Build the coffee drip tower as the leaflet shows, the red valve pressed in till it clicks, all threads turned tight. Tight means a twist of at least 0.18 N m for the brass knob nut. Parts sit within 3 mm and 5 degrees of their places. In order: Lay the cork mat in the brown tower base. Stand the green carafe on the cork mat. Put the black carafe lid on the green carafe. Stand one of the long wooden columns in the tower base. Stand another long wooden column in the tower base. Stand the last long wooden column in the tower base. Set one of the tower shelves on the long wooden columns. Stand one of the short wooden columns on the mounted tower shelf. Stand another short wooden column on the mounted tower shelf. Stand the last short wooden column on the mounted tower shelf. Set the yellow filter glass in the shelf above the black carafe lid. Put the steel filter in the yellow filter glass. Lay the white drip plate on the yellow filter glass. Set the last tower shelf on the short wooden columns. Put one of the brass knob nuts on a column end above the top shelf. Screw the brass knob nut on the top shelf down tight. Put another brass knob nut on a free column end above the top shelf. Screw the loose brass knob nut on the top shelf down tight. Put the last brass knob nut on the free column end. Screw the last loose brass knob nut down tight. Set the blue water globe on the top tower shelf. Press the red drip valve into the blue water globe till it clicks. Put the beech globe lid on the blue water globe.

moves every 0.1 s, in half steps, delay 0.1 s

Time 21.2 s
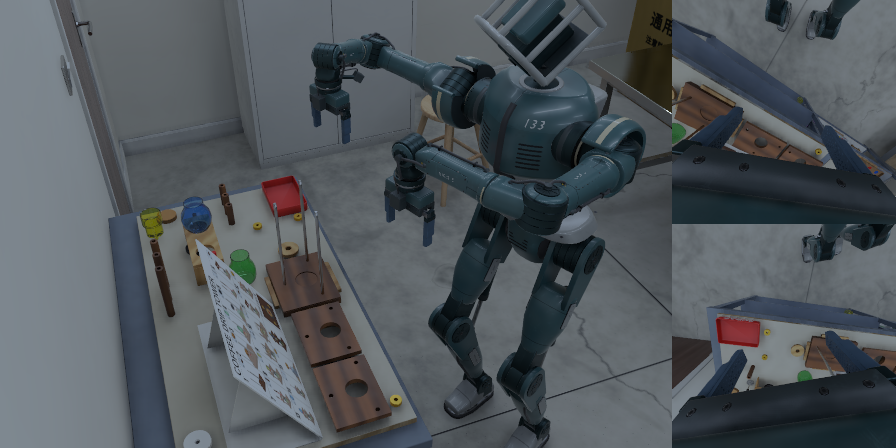C538 R486740651500600500562500422110e516710715 L530754562501600499563499423110e587704515

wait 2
L494502497500500503500
L486504495500500508500
L476506491500500511500
L466508487500500517500
L456508483501500523500
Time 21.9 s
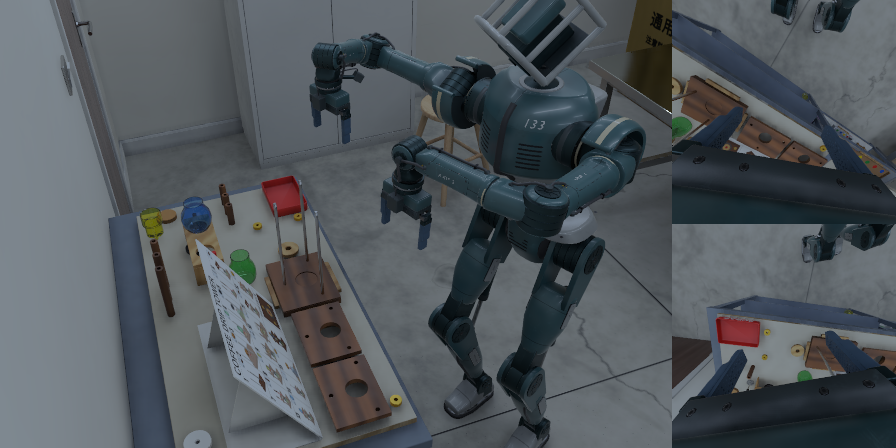C538 R486740651500600500562500422110e516710715 L526755560494600500563504423110e587705514

L449508479499500527500
L439506475498500531500
L433504469497502535500
L428500462494504541500
L425494459491506544500
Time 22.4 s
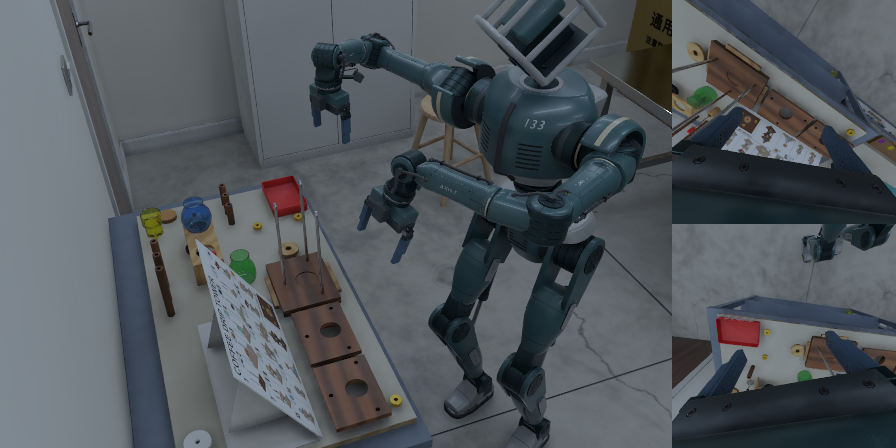C538 R486740651500600500562500422110e516710715 L510757553466594498559520422110e589708512

L424488455488508547500e512530487
L425482454486510547500e514532485
Re500500500 L429478452483514550500e518532484
L432470452479518551500e519530485
L442466456473522552500e524530484
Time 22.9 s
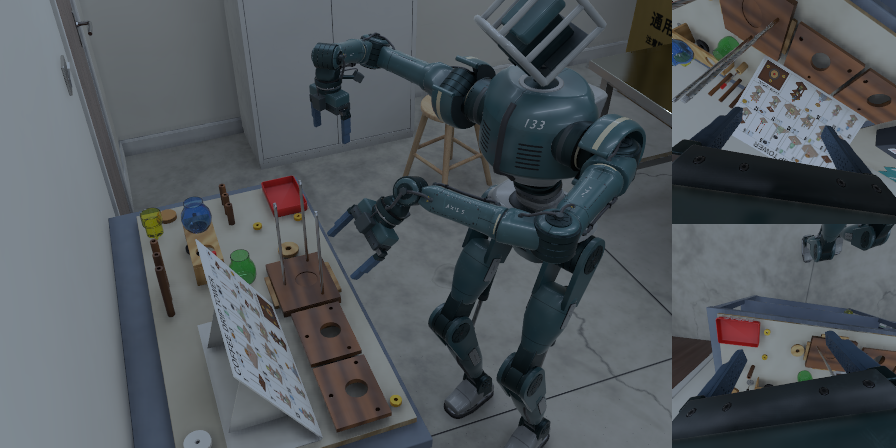C538 R486740651500600500562500422110e516710715 L491754542432573493541531414110e594716508

L452462463469524550500e526532484
L463460473464528549500e524532487
L473454482462532549500e524524487
L480446495459536549500e524514487
L489438509456540546500e518506490
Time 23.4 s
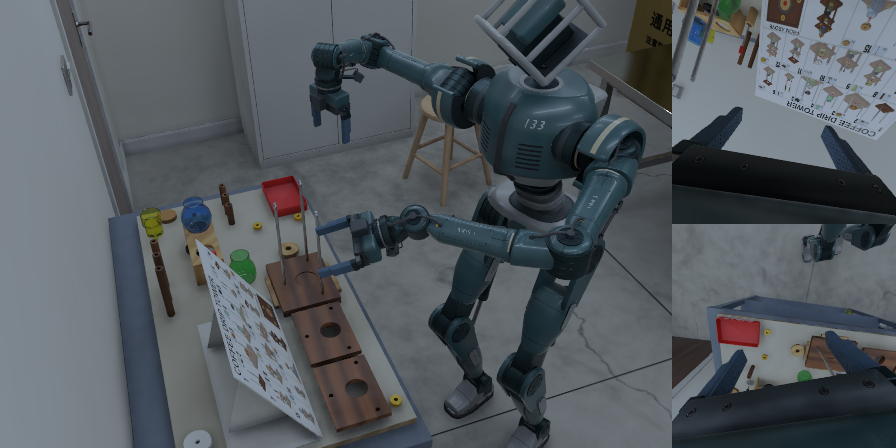C538 R486739651500600500562500422110e516710715 L479743533405533499506513401110e600723504

L498438520457544539500e514494491
L508442530458546532500e511478491
L516456532458548524500e507472493
Re501498499 L525478532455548512500e506472494
Re499498499 L533496526453548505500e506470494
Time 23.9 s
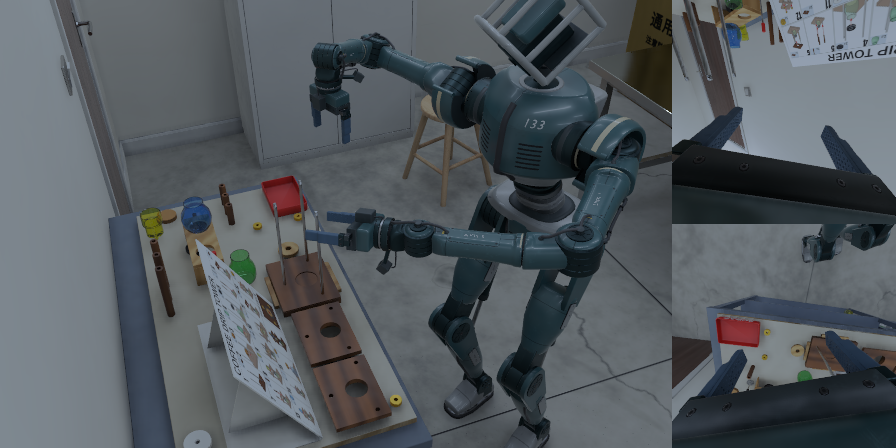C538 R486740651500600500562500422110e516710715 L480727540408506538463466414110e603720502

L540524513452544493500e507468496
L548538496450540486500e507468496
L553550479450534477500e510474496
L557558460451530470500e504472498
L559560443452524466500e506468500
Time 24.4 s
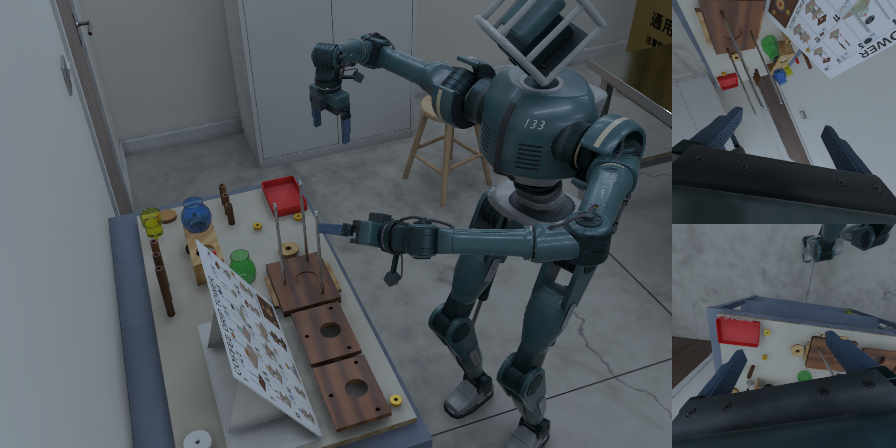C538 R486740651500600500562500422110e516710715 L492736539430540559430443457110e605712501

L563556430452518463500e506470500
L566548419454512462500e507478498
L568542411457506462500e507478498
L570532406461500460500e508476500
L568522408462496461500e504476501
